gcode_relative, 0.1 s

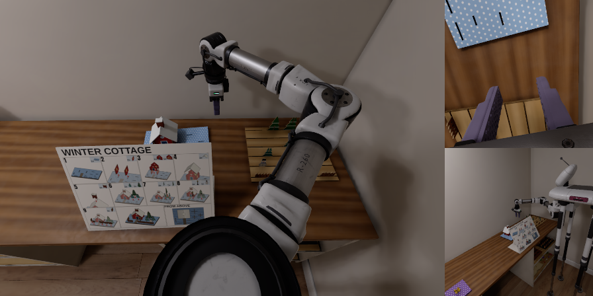R 803 22 189, 0 -1 -100, 100 8 0, 40. Base. Head 0 53. Camera 244 0 665, 61 0 -80, 0 -100 0

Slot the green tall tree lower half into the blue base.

G91 G1 X2.4 Y-21.6 Z-2.2 A0.1 B0.0 C-0.6 S18.2
